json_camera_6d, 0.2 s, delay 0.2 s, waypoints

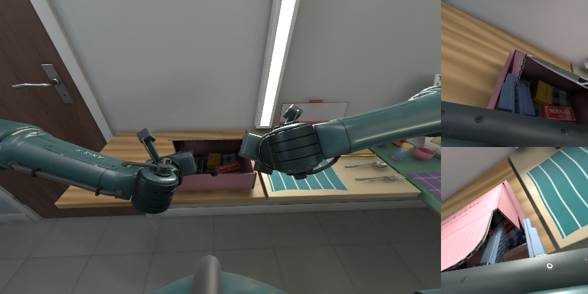R 97 18 432, -2 8 100, 96 27 0, 28. L -123 25 465, -8 -21 97, 98 -22 3, 3. Base. Camera 421, 0 -79 -61
{"right": {"position": [0.097, 0.018, 0.432], "rotation": [0.271, -0.959, 0.082, 0.962, 0.273, 0.002], "gripper": 0.028}, "left": {"position": [-0.123, 0.025, 0.465], "rotation": [-0.206, -0.952, -0.225, 0.976, -0.218, 0.028], "gripper": 0.003}, "base": [0.000, 0.000, 0.000]}

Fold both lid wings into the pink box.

{"right": {"position": [0.122, 0.007, 0.423], "rotation": [0.457, -0.695, 0.555, 0.819, 0.572, 0.042], "gripper": 0.031}, "left": {"position": [-0.124, 0.024, 0.466], "rotation": [-0.208, -0.952, -0.226, 0.975, -0.220, 0.033], "gripper": 0.005}, "base": [-0.001, 0.000, 0.000]}
